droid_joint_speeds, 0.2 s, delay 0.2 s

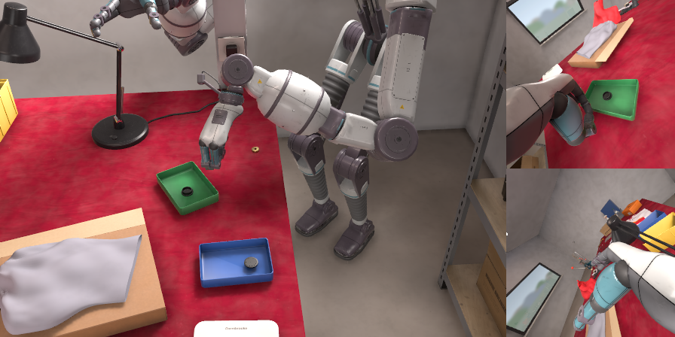R joints 60 34 -22 132 4 -68 125, 759 -148 417, 74 66 -10, 66 -75 -1, 119, tips 21 -14 152, 30 130 154, 6 130 154. L joints 63 21 -47 114 3 -107 69, 698 51 56, 5 0 -100, -91 -42 -4, 0, tips 24 -48 133, 28 -65 135, 9 -55 87. Torso joints 415. Camera 1470 920 984, -56 -53 -63, -67 74 -3

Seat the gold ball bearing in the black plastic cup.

[-0.01, 0.00, 0.00, -0.01, 0.00, 0.02, 0.00, 0.00, 0.000, 0.000, 0.000, 0.000, 0.000, 0.000, 0.000, 0.000, 0.000, -0.27, 0.43, -0.20, 0.63, -0.31, 0.44, 0.09, 1.00, -0.001, 0.030, 0.007, -0.006, -0.036, 0.003, 0.000, 0.000, 0.011, 0.002]
